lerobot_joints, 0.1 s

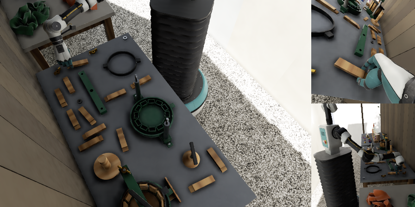R joints 19 47 59 79 -71 -67, 431 -526 26, -3 3 -100, 78 62 0, 15, tips 15 25 125, 15 66 125, 6 44 73, -10 40 65, -22 39 59. Torso joints 373. Base. Camera 1094 206 1104, -46 -16 -87, -31 95 -1
{"j1.pos": 19.1, "j2.pos": 47.4, "j3.pos": 59.3, "j4.pos": 78.8, "j5.pos": -71.1, "j6.pos": -66.8, "grip.pos": 15, "thumb_x.pos": 14.9, "thumb_y.pos": 25.3, "thumb_z.pos": 124.6, "index_x.pos": 15.4, "index_y.pos": 66.1, "index_z.pos": 125.3, "middle_x.pos": 6.2, "middle_y.pos": 43.9, "middle_z.pos": 72.6, "ring_x.pos": -9.9, "ring_y.pos": 40.1, "ring_z.pos": 64.9, "little_x.pos": -21.5, "little_y.pos": 39.3, "little_z.pos": 58.7, "t1.pos": 372.6, "forward.pos": 0.0, "left.pos": 0.0, "turn_left.pos": 0.0}

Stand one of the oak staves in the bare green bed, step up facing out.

{"j1.pos": 22.9, "j2.pos": 48.5, "j3.pos": 57.3, "j4.pos": 81.1, "j5.pos": -79.6, "j6.pos": -63.0, "grip.pos": 13, "thumb_x.pos": 15.1, "thumb_y.pos": 26.9, "thumb_z.pos": 124.3, "index_x.pos": 15.4, "index_y.pos": 65.3, "index_z.pos": 125.7, "middle_x.pos": 6.1, "middle_y.pos": 43.8, "middle_z.pos": 72.1, "ring_x.pos": -9.9, "ring_y.pos": 40.1, "ring_z.pos": 63.9, "little_x.pos": -21.4, "little_y.pos": 39.3, "little_z.pos": 57.6, "t1.pos": 372.6, "forward.pos": 0.1, "left.pos": -0.2, "turn_left.pos": 0.0}
